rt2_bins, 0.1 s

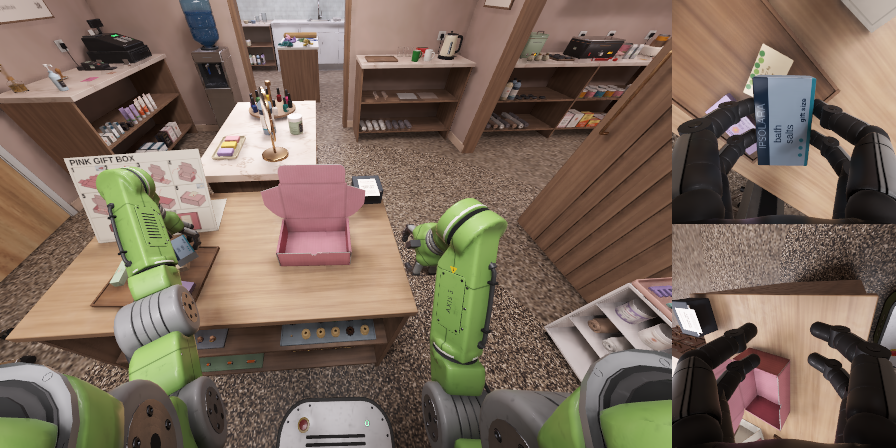R 460 -213 174, 47 0 -88, -88 -1 -47, 52, tips 19 -34 147, 18 34 146, -18 34 146, -18 -35 147. L 536 465 103, 7 7 -100, 69 -73 0, 49, tips 19 32 146, 18 -33 146, -18 -33 146, -18 32 146. Base. Camera 113 0 654, 68 -1 -73, -2 -100 0

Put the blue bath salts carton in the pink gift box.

0 128 128 128 128 128 128 150 128 128 128 128 128 128 128 128 128 128 128 128 133 107 129 128 128 140 185 128 128 128 128 128 128 128 128 128 128 128 128 128 128 128
